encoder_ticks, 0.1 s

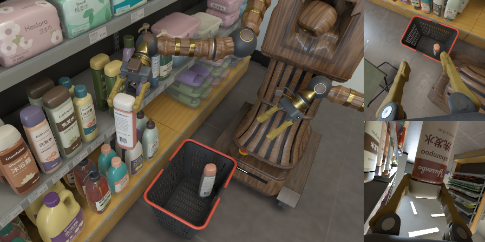R joints 60 -14 -109 75 8 74 98, 691 -359 673, 89 27 -38, -29 96 0, 56. L joints 42 31 95 118 18 62 43, 363 -12 522, 42 -46 -79, -74 -67 -1, 71. Torso joints 152. Camera 1132 50 1182, -65 -33 -69, -52 85 9
2729,1883,812,2899,2140,2886,3159,56,2528,2399,3129,3396,2255,2750,2541,71,152

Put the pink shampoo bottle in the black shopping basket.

2750,1876,846,2901,2118,2890,3136,46,2527,2399,3129,3396,2254,2750,2541,71,153
